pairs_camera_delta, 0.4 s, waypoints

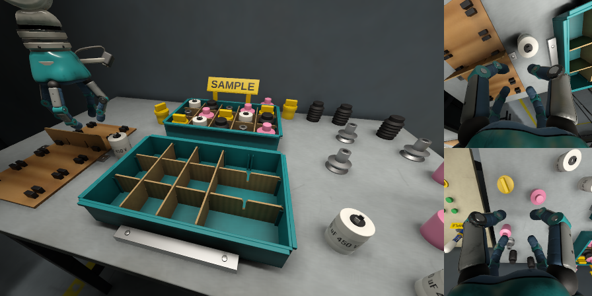R 425 -8 153, 0 80 59, -55 -50 67, 56, tips 0 -34 123, 34 0 123, 0 35 123, -34 0 124. L -301 -67 357, -1 83 56, 99 -8 15, 46, tips 0 30 123, 30 0 123, 0 -30 123, -30 0 123. Base. Head 14 37. Camera 283, 0 -80 -60

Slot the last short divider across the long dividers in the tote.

R: position x=+0 y=+0 z=+0 grip=+1 thumb thumb_x=+0 thumb_y=+0 thumb_z=+0 index index_x=+0 index_y=+0 index_z=+1 middle middle_x=+0 middle_y=+0 middle_z=+0 ring ring_x=+0 ring_y=+0 ring_z=+0 | L: position x=-111 y=-16 z=+44 rotation rx=+3.3 ry=-18.4 rz=-13.9 grip=+1 thumb thumb_x=+0 thumb_y=+0 thumb_z=+0 index index_x=+0 index_y=+0 index_z=+0 middle middle_x=+0 middle_y=+0 middle_z=+0 ring ring_x=+0 ring_y=+0 ring_z=+0 | base forward=+0 left=+0 turn_left=+0.0
